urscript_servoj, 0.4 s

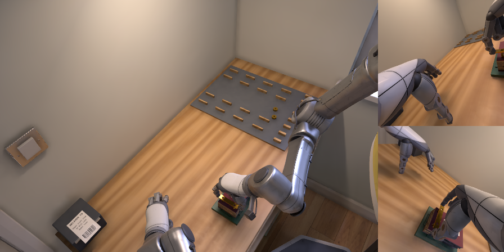R joints 22 17 -75 111 -13 -105 97, 436 -13 84, 2 -1 -100, 94 -33 2, 44, tips 12 10 134, 17 92 136, 7 48 70, -11 45 63. L joints 29 38 -51 93 71 -31 -21, 610 87 66, 5 -33 -94, -53 79 -31, 104, tips 9 10 133, 25 -112 135, 6 -113 135, -11 -113 131. Torso joints 905. Base. Camera 342 416 956, 28 -60 -75, -94 -33 -9
servoj([0.3893, 0.2937, -1.3165, 1.9353, -0.2283, -1.8380, 1.6885]) # right
rq_move(147) # right
set_thumb([0.012, 0.010, 0.134]) # right
set_index([0.017, 0.092, 0.136]) # right
set_middle([0.007, 0.048, 0.070]) # right
set_ring([-0.011, 0.045, 0.063]) # right
servoj([0.5094, 0.6546, -0.8912, 1.6210, 1.2354, -0.5429, -0.3593]) # left
rq_move(0) # left
set_thumb([0.009, 0.010, 0.133]) # left
set_index([0.025, -0.112, 0.135]) # left
set_middle([0.006, -0.113, 0.135]) # left
set_ring([-0.011, -0.113, 0.131]) # left
set_torso([0.905])
set_base([0.000, 0.000, 0.0000])

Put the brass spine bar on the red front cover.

servoj([0.3889, 0.2869, -1.3156, 1.9195, -0.2269, -1.8313, 1.6920]) # right
rq_move(184) # right
set_thumb([0.011, 0.016, 0.134]) # right
set_index([0.016, 0.087, 0.136]) # right
set_middle([0.007, 0.048, 0.071]) # right
